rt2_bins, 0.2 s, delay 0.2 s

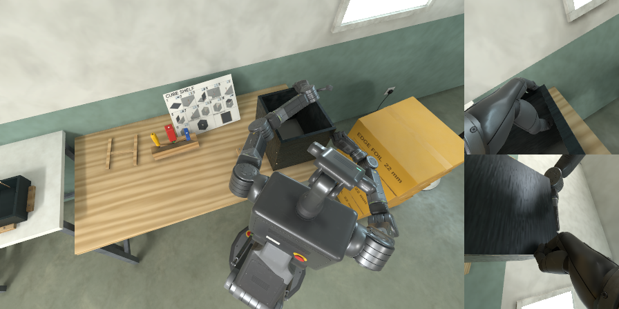R 588 9 1003, 77 64 -9, -52 70 49, 0, tips 34 68 96, 21 42 63, 6 40 64, -10 38 59, -22 37 55. L 743 251 1024, 35 1 -94, -70 -66 -27, 53, tips 15 -16 124, 20 -86 125, 4 -82 126, -13 -81 122, -28 -84 108. Base. Camera -312 57 2033, 43 28 -86, 52 -85 -2

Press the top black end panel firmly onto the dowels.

0 128 128 128 128 128 128 255 128 126 130 128 128 128 128 128 128 128 128 128 128 128 128 128 128 128 127 128 128 155 128 128 128 128 130 127 129 130 128 129 129 128 129 130 128 128 128 128
